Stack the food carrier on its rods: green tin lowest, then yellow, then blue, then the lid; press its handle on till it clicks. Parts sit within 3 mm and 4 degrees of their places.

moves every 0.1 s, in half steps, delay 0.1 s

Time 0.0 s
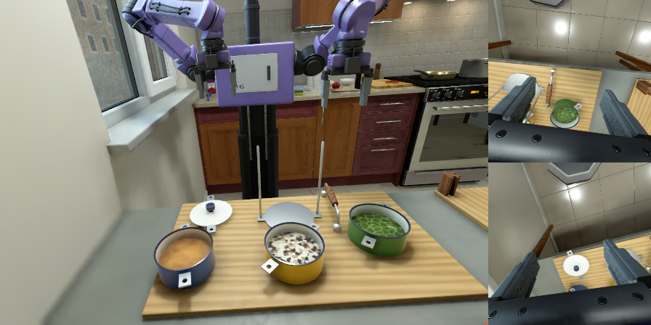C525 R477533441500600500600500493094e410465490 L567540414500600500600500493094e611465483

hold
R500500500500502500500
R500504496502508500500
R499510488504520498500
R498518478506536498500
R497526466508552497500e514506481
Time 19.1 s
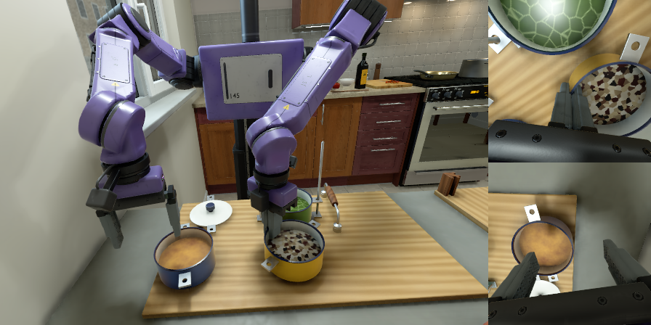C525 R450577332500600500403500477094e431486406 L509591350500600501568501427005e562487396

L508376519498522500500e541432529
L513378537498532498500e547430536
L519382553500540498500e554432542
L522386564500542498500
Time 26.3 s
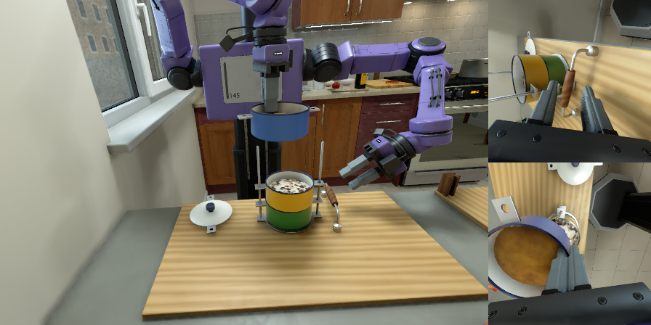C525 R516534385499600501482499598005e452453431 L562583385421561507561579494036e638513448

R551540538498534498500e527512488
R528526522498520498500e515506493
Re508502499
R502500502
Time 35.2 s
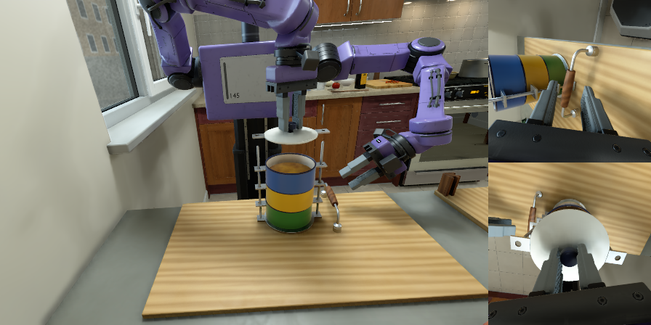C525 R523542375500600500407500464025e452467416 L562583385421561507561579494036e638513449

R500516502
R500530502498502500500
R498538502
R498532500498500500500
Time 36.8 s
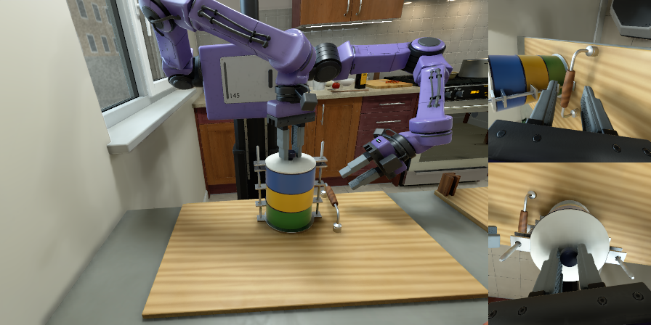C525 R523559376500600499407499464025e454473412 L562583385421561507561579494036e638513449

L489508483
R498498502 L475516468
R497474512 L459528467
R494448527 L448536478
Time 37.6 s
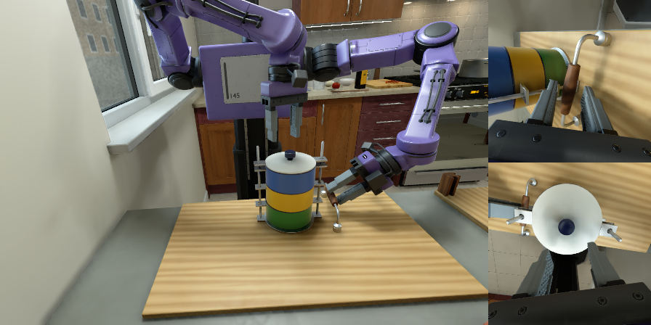C525 R516547390500600499407500464052e445463419 L551592380421561508561579494036e630505429

R413476590e412458554 L486510501
R409486586502500500540
R407492584502500502540
R407498582502500502526 L500504500
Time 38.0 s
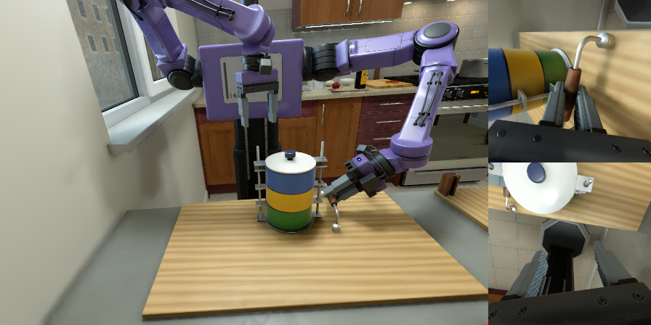C525 R503545403501600499407500464092e429457428 L550593380421561508561579494018e630505428

R416500575
R431502566
R458502544
hold
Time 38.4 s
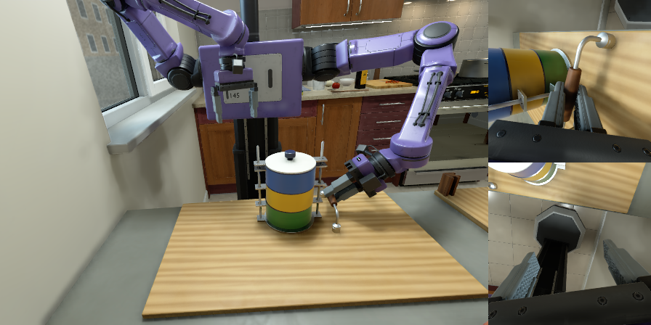C525 R489545416501600499407500464094e416457436 L549593380421561508561579494018e630505428

hold
R500500498
hold
hold
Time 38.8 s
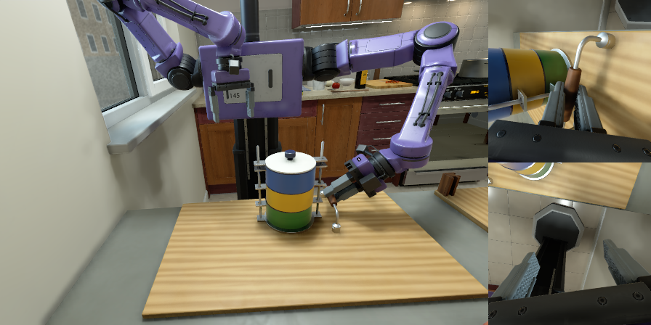C525 R489545416500600500407500464094e415457437 L549593380421561508561579494018e630505428

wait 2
L512484499
L522462496
L529430491
L531408491500502500500
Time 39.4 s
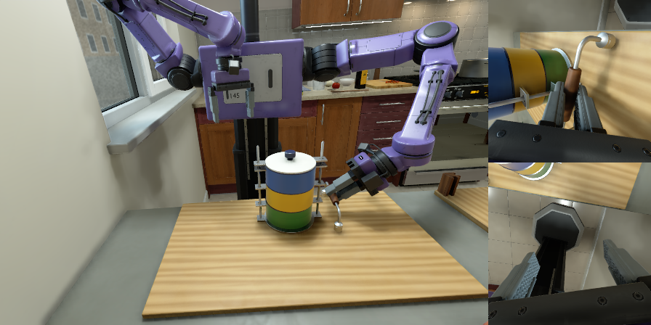C525 R489545415500600500407500464094e415457437 L552589379421561508561579494018e632503432

L525390490500512500500
L517380491500528500500
L507376491500548500500
L495376492500566500500
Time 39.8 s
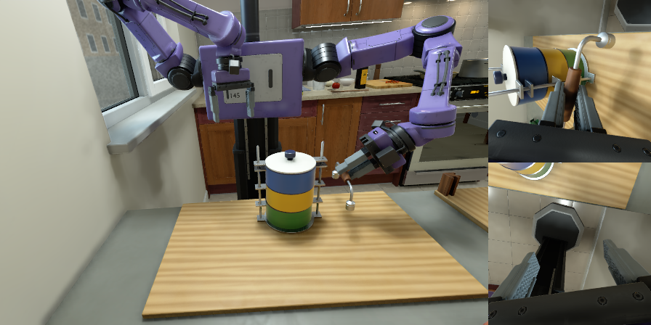C525 R489544416500600500407500464094e415457437 L556570378423562515560579488018e632497435

L480376496500578500500
L466380497500584500500
L450388498500584500500
L434400498502584500500
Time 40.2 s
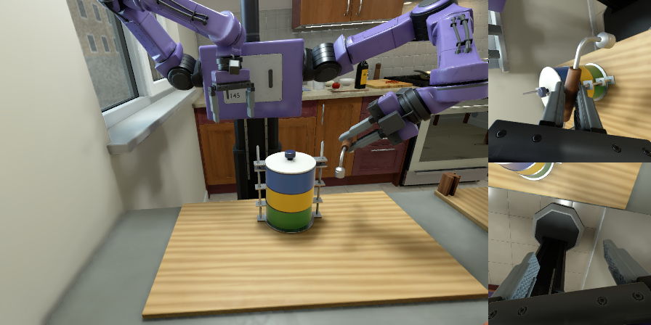C525 R489545415500600500407500464094e415457437 L553549377438562547550578462018e618484420

L418418501502584500500
L404438502502582502500
L398464507500580502500
L400486508500574502500
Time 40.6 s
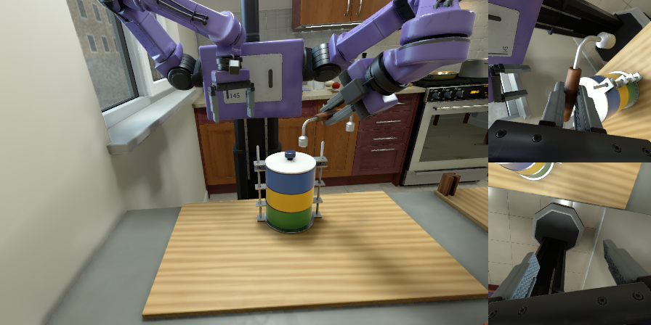C525 R489545415500600500407500464094e415457437 L539535376469562572525579444018e594479405

L414502509500562500500
L434508508500548500500
L462508505500528500500
L484504503
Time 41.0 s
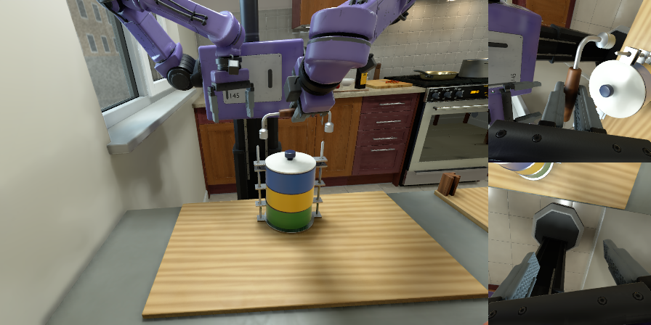C525 R489545415500600500407500464094e415457437 L524535378498562579502579438018e575480399

hold
hold
L500500500500500500500
L500502500
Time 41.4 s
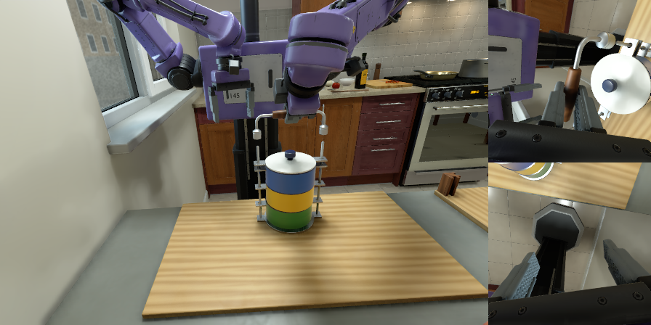C525 R489545415500600500407500464094e415457437 L523535378499562579501579438018e574481399

L500510500e506510496
L502518500
L502522500
L502524500
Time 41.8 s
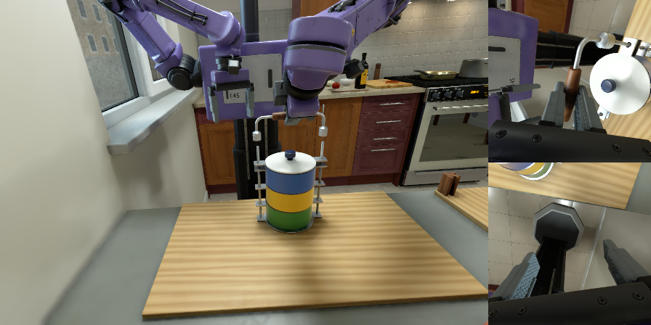C525 R489545415500600500407500464094e415457437 L523537378499562579501579438018e575482398

L500524500
L500522500
L500510498
L500496496
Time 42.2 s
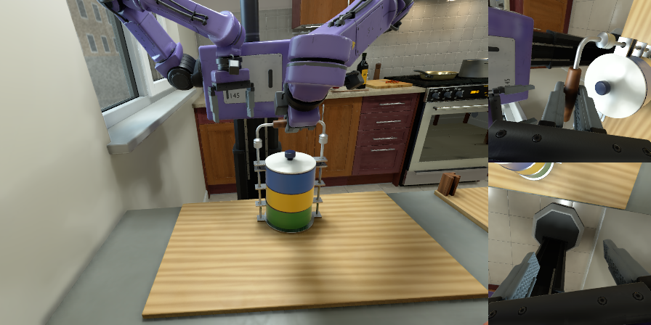C525 R489545415500600500407500464094e415457437 L524541378499561579501579439018e575484397

L500486496
L500482496
L500486496
L500492498
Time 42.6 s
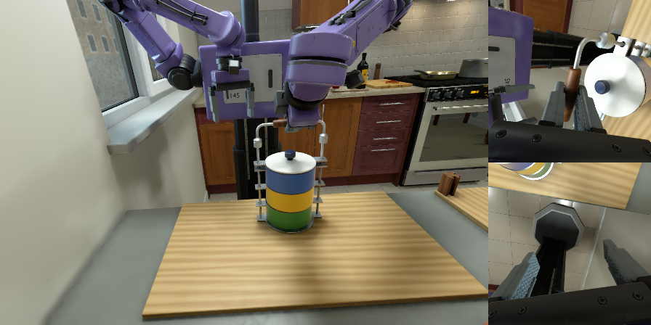C525 R489545415500600500407500464094e415457437 L523539377499562579501579438018e574483397

hold
hold
L500500504
L501500506
L501504506
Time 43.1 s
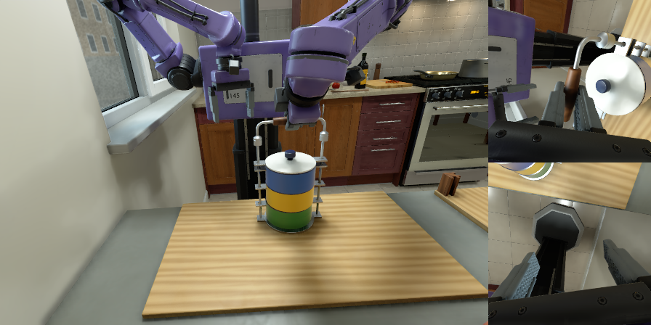C525 R489545415500600500407500464094e415457437 L523539377499562579501579438018e574483398

L500510504
L500518502
L500522500
L500524500
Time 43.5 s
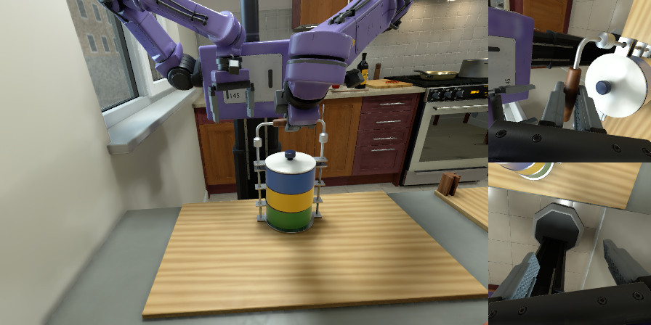C525 R489545415500600500407500464094e415457437 L524541378499562579501579438018e575484397

L500522502
L500522504
L501526506
L501532506
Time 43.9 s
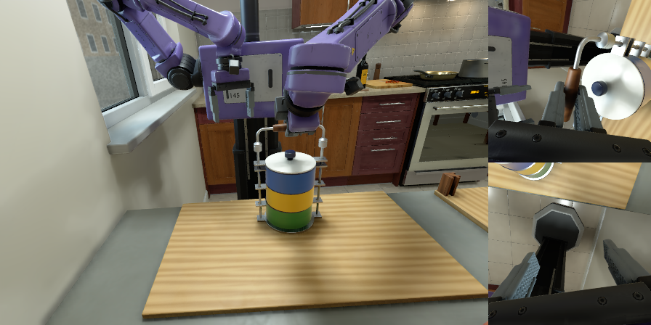C525 R489544416500600500407500464094e415456437 L523543378499561579501579439018e574485396

L501534508
hold
hold
hold
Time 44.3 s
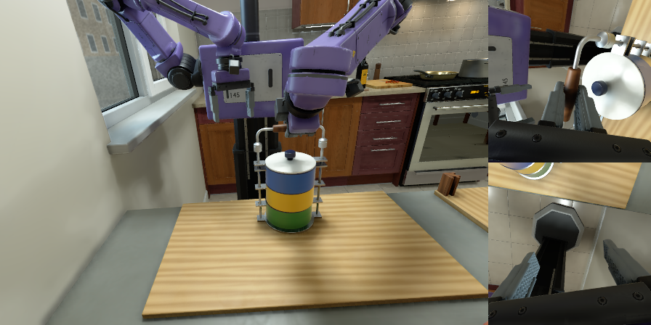C525 R489545416500600500407500464094e415456436 L523543378498560580500580440019e574486396

R500502496 L500502496500500500500
hold
R500500496 L500502496
hold
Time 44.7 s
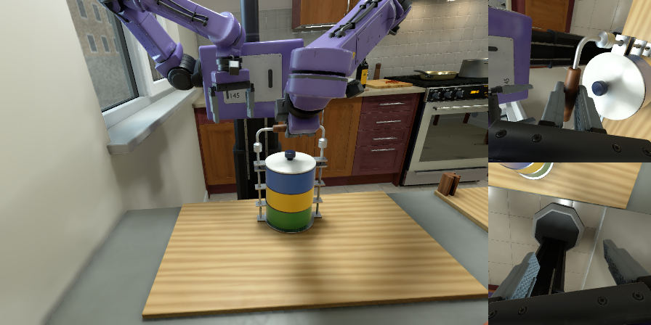C525 R489545416500600500407500464094e415457437 L523543378498560580500580440018e574486396

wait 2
L500500496
L500498496
L500496496
hold
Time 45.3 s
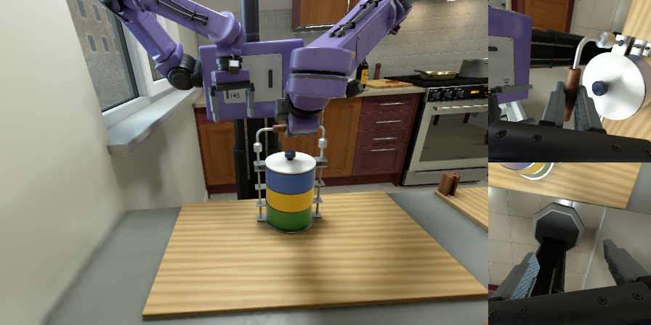C525 R489545416500600500407500464094e415457437 L523543378498560580500580440018e574486396

hold
L500500496500500500522
L499498492500500500523
L501482470498500500500
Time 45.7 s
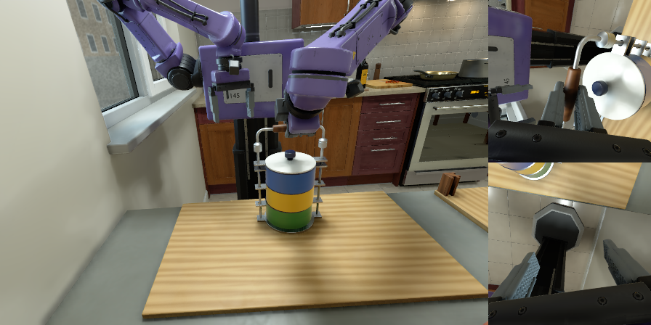C525 R489545416500600500407500464094e415457437 L523543377498560580500580440041e574486396

L508462449494500501528
L533444443480500500500
L560436453464500499525
L580442473454500500500
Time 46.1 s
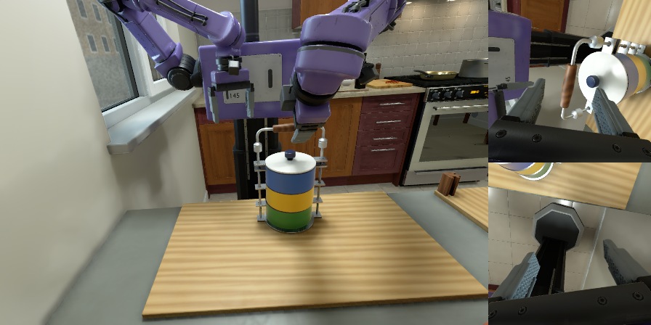C525 R489545415500600500407500464094e415457437 L528535368498568574500574432094e573482398

L579454489454500500500e600452546
L554474497468500501500
hold
L504498498
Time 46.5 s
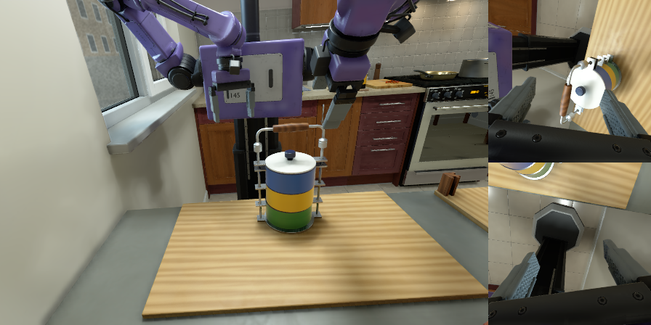C525 R490545416500600500407500464094e415457436 L539528367498582557500557418094e587476404

hold
hold
hold
hold
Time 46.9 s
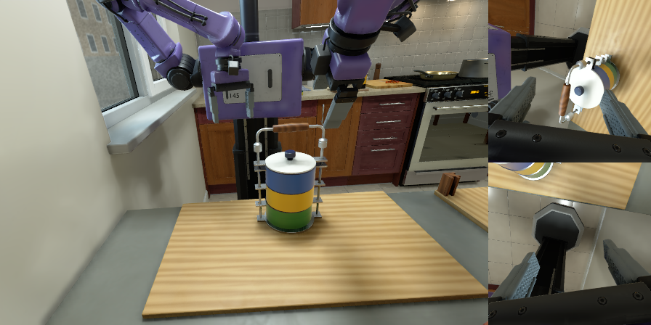C525 R489545415500600500407500464094e415456436 L539528367498582557501558418094e587476404

hold
hold
hold
hold
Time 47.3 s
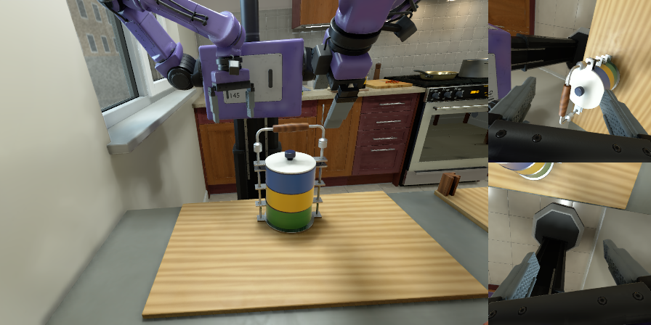C525 R489545415500600500407500464094e415456436 L539528367498582558501558418094e587476404

hold
hold
hold
hold
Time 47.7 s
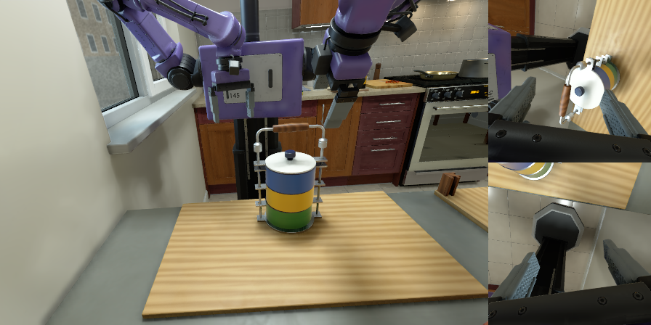C525 R489545416500600500407500464094e415456436 L539528367498582558501558418094e587476404

hold
hold
hold
hold
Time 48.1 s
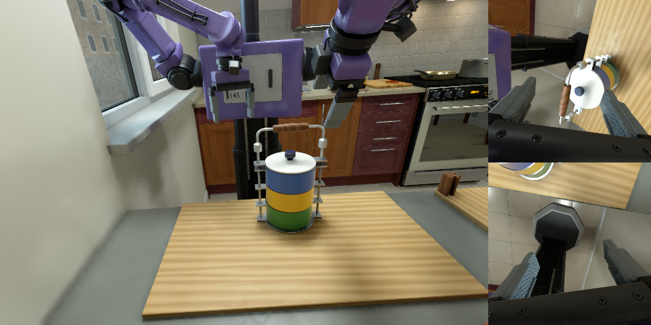C525 R489545416500600500407500464094e415456436 L539528367498582558501558418094e587476404

done
